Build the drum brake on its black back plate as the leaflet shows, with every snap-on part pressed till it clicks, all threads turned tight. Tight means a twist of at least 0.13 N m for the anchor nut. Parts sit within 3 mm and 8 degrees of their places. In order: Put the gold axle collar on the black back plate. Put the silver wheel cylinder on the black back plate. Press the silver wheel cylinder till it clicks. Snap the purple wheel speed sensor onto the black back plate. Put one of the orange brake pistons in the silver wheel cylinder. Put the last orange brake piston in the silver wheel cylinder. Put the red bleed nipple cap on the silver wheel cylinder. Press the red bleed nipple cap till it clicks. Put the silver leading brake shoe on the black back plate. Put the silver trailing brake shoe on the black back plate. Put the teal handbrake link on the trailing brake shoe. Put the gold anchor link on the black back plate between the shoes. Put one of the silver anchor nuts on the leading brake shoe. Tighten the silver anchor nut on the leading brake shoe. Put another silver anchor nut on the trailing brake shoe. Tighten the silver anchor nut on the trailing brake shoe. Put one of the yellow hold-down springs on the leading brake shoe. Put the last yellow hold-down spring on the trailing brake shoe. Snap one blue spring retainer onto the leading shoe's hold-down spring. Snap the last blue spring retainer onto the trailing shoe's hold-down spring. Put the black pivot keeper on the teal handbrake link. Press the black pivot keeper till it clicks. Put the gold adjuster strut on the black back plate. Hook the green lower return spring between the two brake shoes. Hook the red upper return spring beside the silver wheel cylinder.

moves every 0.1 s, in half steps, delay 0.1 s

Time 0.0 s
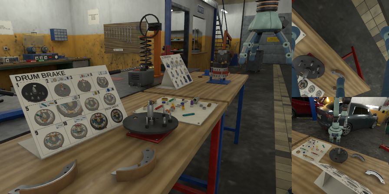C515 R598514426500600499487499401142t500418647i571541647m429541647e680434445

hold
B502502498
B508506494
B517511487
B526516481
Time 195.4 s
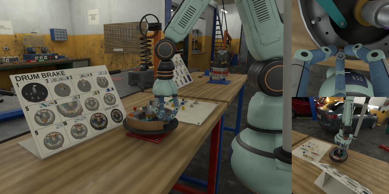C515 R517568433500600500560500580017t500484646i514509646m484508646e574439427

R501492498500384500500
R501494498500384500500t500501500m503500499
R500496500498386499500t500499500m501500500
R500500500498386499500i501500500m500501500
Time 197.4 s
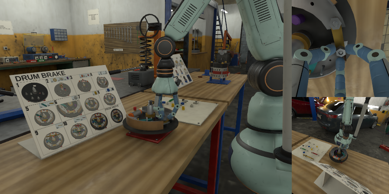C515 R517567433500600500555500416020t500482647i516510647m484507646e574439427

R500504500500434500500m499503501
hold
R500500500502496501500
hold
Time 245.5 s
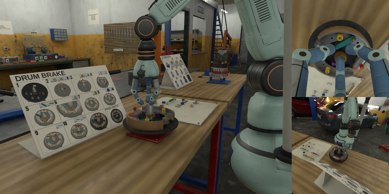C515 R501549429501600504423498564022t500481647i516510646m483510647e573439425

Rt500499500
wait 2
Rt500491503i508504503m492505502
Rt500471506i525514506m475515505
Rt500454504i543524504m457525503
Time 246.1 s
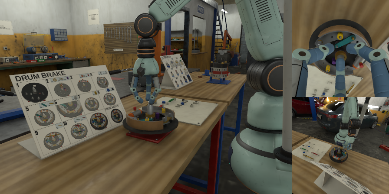C515 R501549429501600504424498564042t500470650i525514650m475514650e573439425

Rt500448496i546526497m455526497
Rt500464494i533519494m468519494
hold
Rt500494498
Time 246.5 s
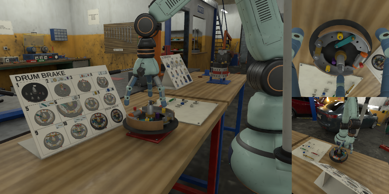C515 R501549429501600504424498564142t500419647i569540648m432540647e573439425

hold
hold
R502478507t500506500i495497500m505497500
R507460519500498500500t500513500i490494500m510494500
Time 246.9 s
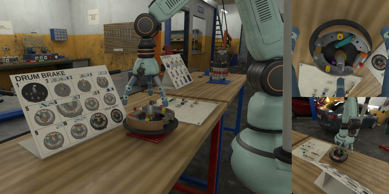C515 R501547430501600504423498564142t500419647i570540647m431540647e574439425

R520464542t500512500i490495500m510494500
R527476561498498499500t500510499i491495499m509494499
R532488571498496499500t500506500i491495500m509494500
R534500572t500505500i491495500m510494500
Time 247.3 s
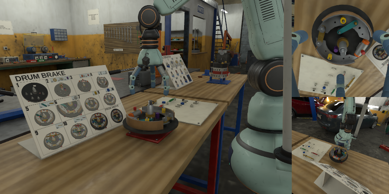C515 R506541441501600502422499563115t500433646i557533647m444532646e581437427

R534508575501498498500t500505500i490494500m511494500
R532510574500496500500t500506500i491495500m510494500
R532512571t500508500i491495500m510494500
R532514571501498498500t500508500i490494500m510494498
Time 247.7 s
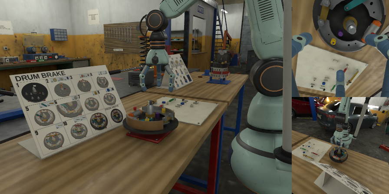C515 R513543456500600501421499561096t500439647i547527647m454526647e582437428

R532518571501496498500t500509500i490494497m510494494
R531520570t500509500i490494493m510494490
R532520571502498501500t500509500i490494489m511494488
R532518571502496501500t500511495i490494488m510494491
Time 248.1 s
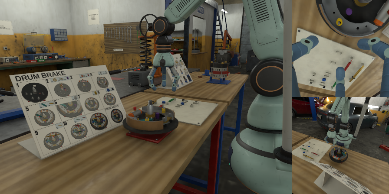C515 R520548474500600501419499559065t500452647i533519641m469517637e581438433

R532518571501496498500t500512491i490494492m510494495
R531520570t500512488i491495496
R532520571500498500500t500513490i493496499
R533518569500496500500m503499500
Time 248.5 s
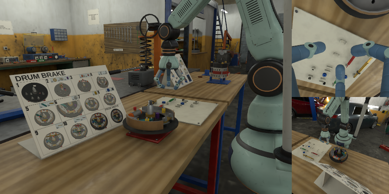C515 R527552489500600501418500557039t500467635i522513633m479512632e578440439

R534518572t500507498
R532520571501498498500t500505500
R531520570501496498500t500502501
R532520571500496500500t500495501i496498498m503498498
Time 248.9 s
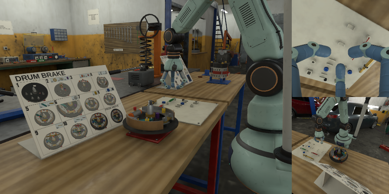C515 R534556505500600501416500555031t500475633i520511633m480512632e576443448

R532520571500498500500t500502499i500501500m500500501
R532522571500498500500t500503499i501500500m499500500
R532522568500496500500i502501501
R532524568m499500500
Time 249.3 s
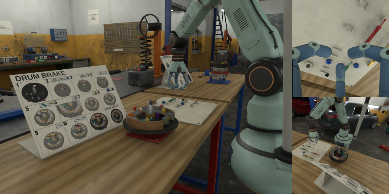C515 R541561521500600500415500553030t500476633i520511632m480511632e574448459

R532528568503498500500
R530530567503498500500
R529534566500496500500
R529540563
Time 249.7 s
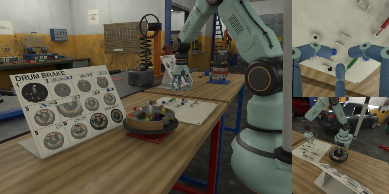C515 R548567536500600500414500551030t500477633i520511633m480511632e574455471

R525548555
R520554545503498500500
R511554527
R507546511
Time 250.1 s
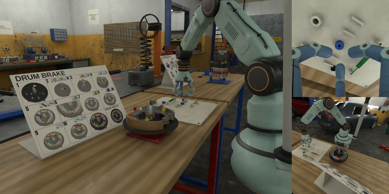C515 R552579546500600500413500550030t500477633i520511633m480511632e574464481

R502524501500500500500
R500506500
hold
hold
R500516500
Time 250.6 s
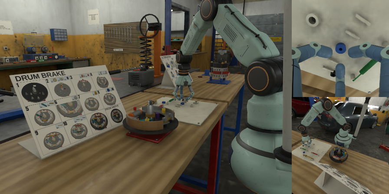C515 R552582546500600500413500550030t500477633i520511633m480511632e574466482

R498530499
R498530499
R500524500
R500514500
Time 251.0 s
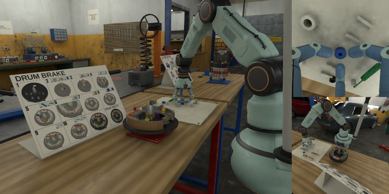C515 R552588546500600500413500550030t500477633i520511633m480511632e573469485

hold
R500502500
Rt500505500i496498500m504498500
hold
Rt500505500m504498500
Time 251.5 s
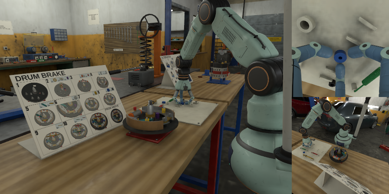C515 R552589546500600500413500550026t500479633i518511632m482510632e573469485

Rt500504500i496498500m504498500
Rt500503500i496498500m504498500
Rt500504500m504498500
Rt500500499i498499499m502499499
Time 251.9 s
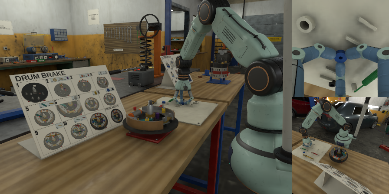C515 R552589546500600500413500550018t500484633i515509633m485509633e573469485

Rt500504497i493496495m507496495
Rt500507494i488493491m511493491
Rt500509494i487492490m512493490
R500496500i488493491
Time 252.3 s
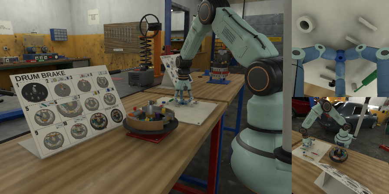C515 R552589546500600500413500550016t500484632i514508632m487508632e573469485

R500488500m511494492
R500478500
R500470500
R500476500
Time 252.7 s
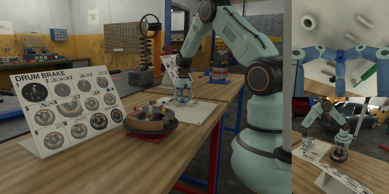C515 R552584546500600500413500550016t500484632i514508632m487508631e573467483

R502488501
hold
R500500500
hold
R498488496
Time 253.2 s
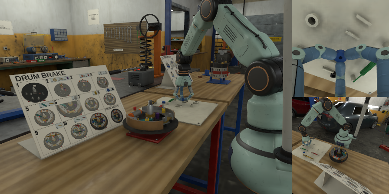C515 R552583546500600500413500550016t500484632i514508632m487508631e574466482

R495470491500502500500
R487454471500504500500
R476446444500506500500
R469450422500510500500
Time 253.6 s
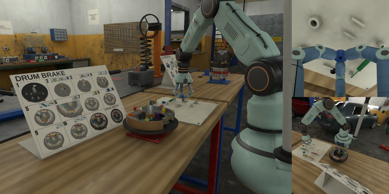C515 R551575542500600500414500551016t500484632i514508632m487508631e574459475

R463456410500510500500
R461464406498510499500
R461468406497512500500
R460472404499512502500
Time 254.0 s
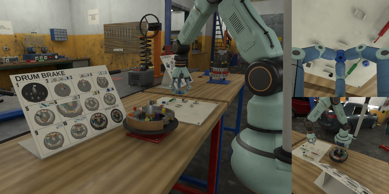C515 R543566522500600501419500558016t500484632i514508632m487508631e574449459

R461476403500512500500
R460476401498512499500
R460478404497510500500
R460480404499510502500
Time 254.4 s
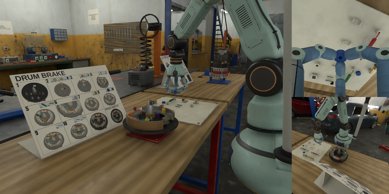C515 R534561500501600501424500565016t500484632i514508632m487508631e575443446

R460482401499512502500
R460486401497512500500
R460490401497512500500
R460502404499512502500
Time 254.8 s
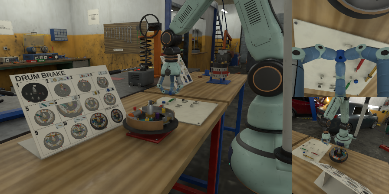C515 R526557478501600501430500572016t500484632i514508632m487508631e578439436

R463520410499510502500
R471532434497508500500
R486540467
R495536491
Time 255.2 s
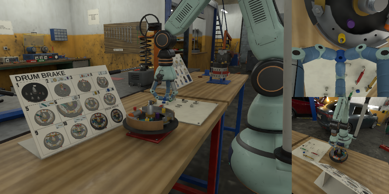C515 R519562462501600500436500576016t500484632i514508632m487508631e574440434

hold
R500504500
hold
hold
